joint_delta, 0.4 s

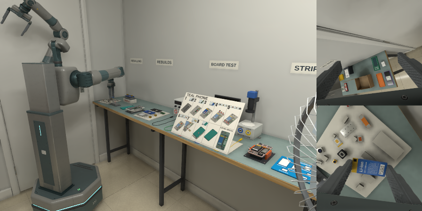R joints 95 8 -104 64 -80 80 129, 724 -21 870, 0 0 -100, 97 25 0, 77. L joints 145 -8 -1 92 -147 -105 -118, -22 337 1539, -19 64 -75, 64 -49 -59, 128. Torso joints 641. Base. Camera -1104 -1292 1345, 90 34 -26, 36 -93 0

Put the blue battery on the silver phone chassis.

R544605518653501525334497 B500500500
